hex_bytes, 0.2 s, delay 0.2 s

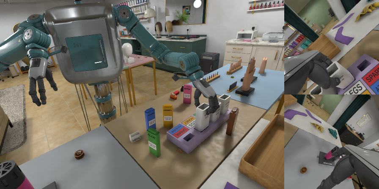R -382 215 500, 0 100 0, 12 0 -99, 96, tips 15 -12 123, 21 106 124, 4 106 125. L 235 375 543, -2 100 0, -60 -1 80, 33, tips 15 -23 124, 21 -70 125, 4 -71 125. Base. Camera 1316, -5 45 89, 99 10 0

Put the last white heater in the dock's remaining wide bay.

8008008008008008000008008008008008008008008008007FD7FA8A7800800800CF2800800800800800800800800800800800800
